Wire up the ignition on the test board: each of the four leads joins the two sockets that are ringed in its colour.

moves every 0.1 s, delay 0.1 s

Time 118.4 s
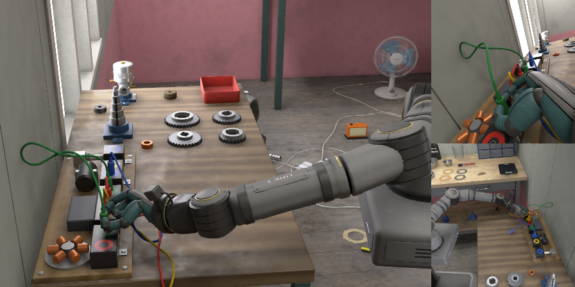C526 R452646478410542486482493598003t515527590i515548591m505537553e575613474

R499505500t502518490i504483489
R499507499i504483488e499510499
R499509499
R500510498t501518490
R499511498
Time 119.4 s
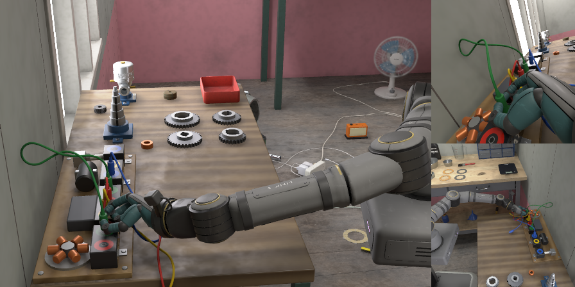C526 R452648478410541486482493598002t518529589i515548592m505537553e574617474

hold
R500507499502500504500
R501506499504500508500e505526497
R501507498e507527498
R500509498502500504500
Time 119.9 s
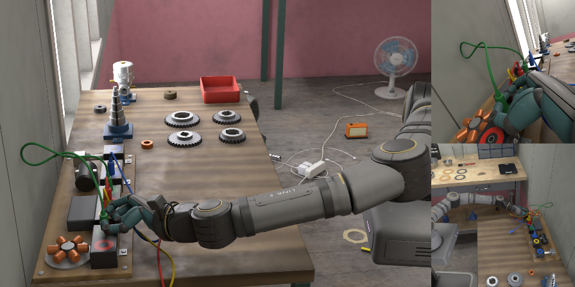C526 R452648478408537488482489598002t518529589i515548592m505537553e575620473

R499510499
R499511499
hold
hold
hold
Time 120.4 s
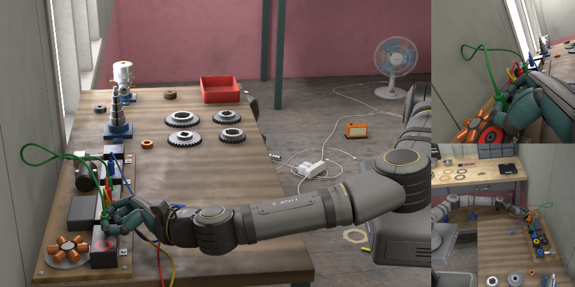C526 R452649478407535488483487598001t519529589i515549592m505537553e576625473

R499510499
R499511499500500500500
hold
R499511498501500500500
hold
hold
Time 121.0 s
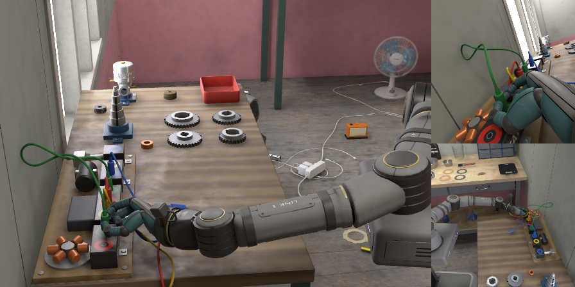C526 R452649478407534489483486598001t520530589i515549592m505537553e576626473

hold
hold
R500503499
R500500500
R500498500
R501497500
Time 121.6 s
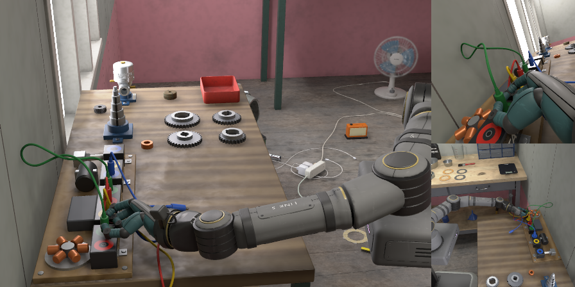C526 R452650478407535489483486597001t519530589i515549592m505537553e576626473

hold
hold
hold
Rt499515492i504483489m500500501
Rt498507496i502491494m500499504
Rt497498500i500501498m500501506
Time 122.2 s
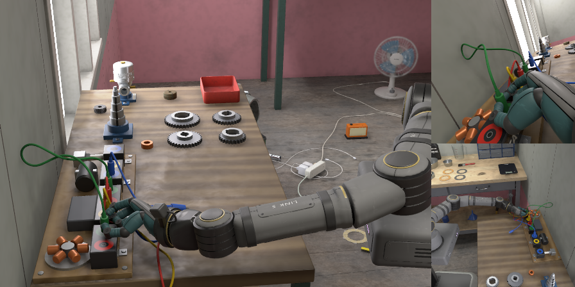C526 R452649478407535489483486598001t518530589i515549592m505537553e577625473

Rt497495501i500505499m500499508
Rt497495501i500505499
Rt498495501
Rt499498501i499503500
hold
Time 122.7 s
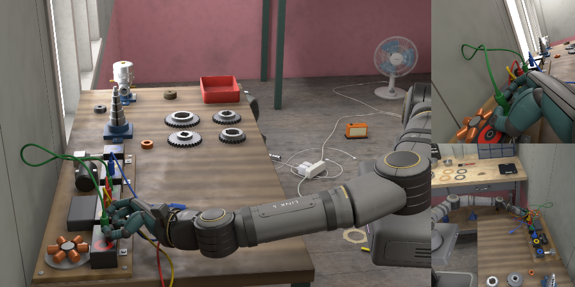C526 R452649478407534488483486597008t515525590i515554591m505536562e577625473

R504498502t500498500i499504500
R512496502e513501493
R521493502500500499500i499504500e522498489
R528490500501501497500e528492488
R530488499503502493500t500497500i500503500
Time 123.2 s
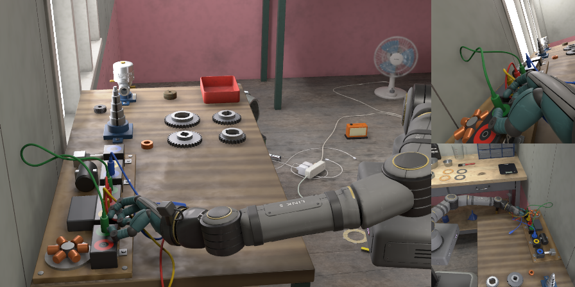C526 R455648478407535489483486598012t514522591i514558591m505536562e581625471

R529489498506504487500i500501500
R526491499508505483500i500499500
R524491500509505480500
R523490503509504480500
R521489506508504479500
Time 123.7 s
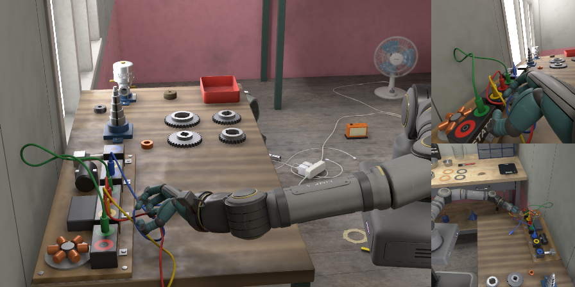C526 R467644478413549496485481597016t514520591i514560591m505536562e590614468

R518490512508503479500
R514490518507503478500
R510491522507502478500
R507491524506502478500
R505493524506502478500
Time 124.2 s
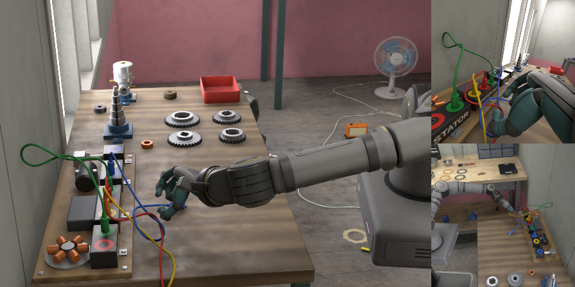C526 R476641482433574507482475595016t514519591i514559591m505536562e589599471

R504494525505501478500
R503494525504501477500
R502494526503500477500
R501495526503500477500
R502497526502499477500
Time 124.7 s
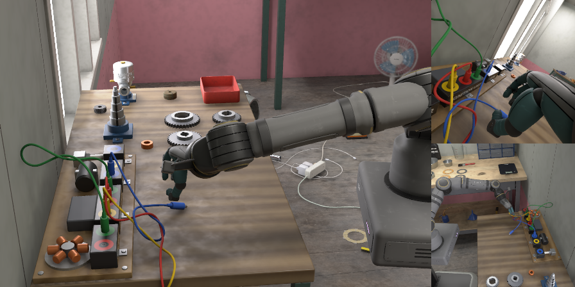C526 R480638494465593516474475593016t514519591i514559591m505536562e581590478

R502498526501499477500
R502500526500498478500
R502503526500498478500
R502506525500498477500
R501511522499498477500
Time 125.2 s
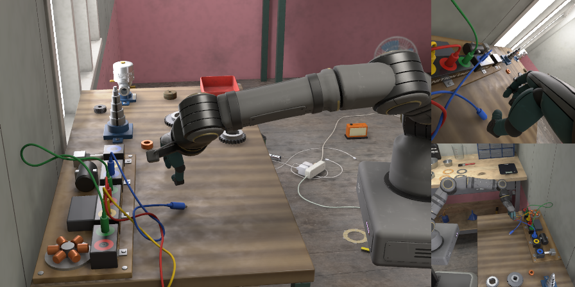C526 R481638504495598517466482592016t514519591i514559591m505536562e571587486

R500515519498497478500
R500519514497498481500
R500521509497498485500
R500518505498499491500
hold
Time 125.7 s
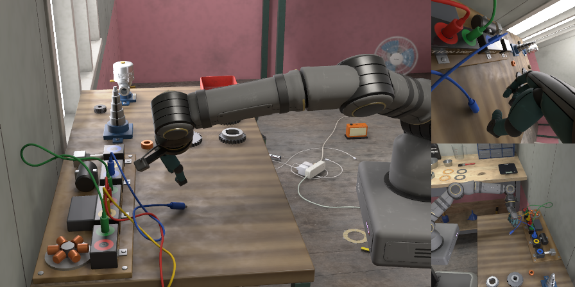C526 R483645512529595515458498591016t514519591i514559591m505536562e560592493

hold
hold
hold
R501505502498498502500
R501510502497496505500
R502516503495494509500
